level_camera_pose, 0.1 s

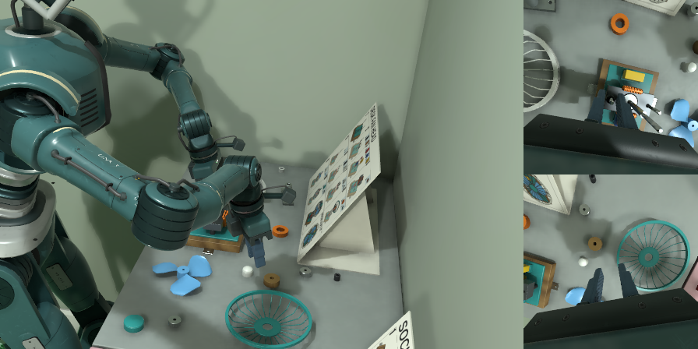R 50 775 1119, 21 97 9, 39 0 -92, 28. L -41 809 1390, 31 95 -4, -13 0 -99, 21. Base. Camera 882, 4 46 89, 100 -8 0
R513694530521597509539500408028 L490702597531595496487500401021 B500500500

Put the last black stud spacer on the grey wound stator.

R524696535531594514540500409029 L490702597531595496487500401028
